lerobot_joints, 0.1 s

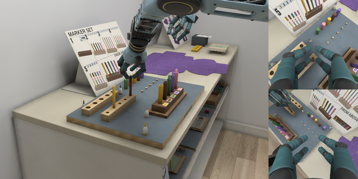R joints 55 70 -47 111 88 -71 80, 518 -253 248, 38 39 -84, 71 -71 0, 27, tips 19 -22 131, 19 22 131, -19 22 131, -19 -22 131. L joints 101 28 -121 89 -89 33 -72, 588 46 142, 38 -38 -84, -71 -71 0, 10, tips 19 13 131, 19 -14 131, -19 -14 131, -19 14 131. Torso joints 730. Base. Camera 151 905 456, 41 -84 -37, -89 -45 3
{"right_j1.pos": 54.7, "right_j2.pos": 70.2, "right_j3.pos": -46.5, "right_j4.pos": 111.0, "right_j5.pos": 88.3, "right_j6.pos": -70.6, "right_j7.pos": 80.2, "right_grip.pos": 24, "right_thumb_x.pos": 18.6, "right_thumb_y.pos": -21.6, "right_thumb_z.pos": 130.9, "right_index_x.pos": 18.6, "right_index_y.pos": 21.8, "right_index_z.pos": 131.2, "right_middle_x.pos": -18.6, "right_middle_y.pos": 21.8, "right_middle_z.pos": 131.3, "right_ring_x.pos": -18.6, "right_ring_y.pos": -22.1, "right_ring_z.pos": 131.3, "left_j1.pos": 101.0, "left_j2.pos": 28.4, "left_j3.pos": -120.8, "left_j4.pos": 89.0, "left_j5.pos": -89.4, "left_j6.pos": 32.9, "left_j7.pos": -72.4, "left_grip.pos": 9, "left_thumb_x.pos": 18.6, "left_thumb_y.pos": 12.8, "left_thumb_z.pos": 131.3, "left_index_x.pos": 18.6, "left_index_y.pos": -13.6, "left_index_z.pos": 131.0, "left_middle_x.pos": -18.6, "left_middle_y.pos": -14.0, "left_middle_z.pos": 131.2, "left_ring_x.pos": -18.6, "left_ring_y.pos": 13.9, "left_ring_z.pos": 131.1, "t1.pos": 729.7, "forward.pos": 0.0, "left.pos": 0.0, "turn_left.pos": 0.0}

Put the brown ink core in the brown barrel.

{"right_j1.pos": 54.7, "right_j2.pos": 70.2, "right_j3.pos": -46.5, "right_j4.pos": 111.1, "right_j5.pos": 88.2, "right_j6.pos": -70.6, "right_j7.pos": 80.2, "right_grip.pos": 24, "right_thumb_x.pos": 18.6, "right_thumb_y.pos": -21.6, "right_thumb_z.pos": 130.9, "right_index_x.pos": 18.6, "right_index_y.pos": 21.6, "right_index_z.pos": 131.4, "right_middle_x.pos": -18.6, "right_middle_y.pos": 21.6, "right_middle_z.pos": 131.4, "right_ring_x.pos": -18.6, "right_ring_y.pos": -22.4, "right_ring_z.pos": 131.4, "left_j1.pos": 101.0, "left_j2.pos": 28.4, "left_j3.pos": -120.8, "left_j4.pos": 89.0, "left_j5.pos": -89.4, "left_j6.pos": 32.9, "left_j7.pos": -72.4, "left_grip.pos": 0, "left_thumb_x.pos": 18.5, "left_thumb_y.pos": 6.8, "left_thumb_z.pos": 131.3, "left_index_x.pos": 18.6, "left_index_y.pos": -8.7, "left_index_z.pos": 131.0, "left_middle_x.pos": -18.6, "left_middle_y.pos": -9.0, "left_middle_z.pos": 131.2, "left_ring_x.pos": -18.6, "left_ring_y.pos": 8.9, "left_ring_z.pos": 131.1, "t1.pos": 729.7, "forward.pos": 0.0, "left.pos": 0.2, "turn_left.pos": 0.0}
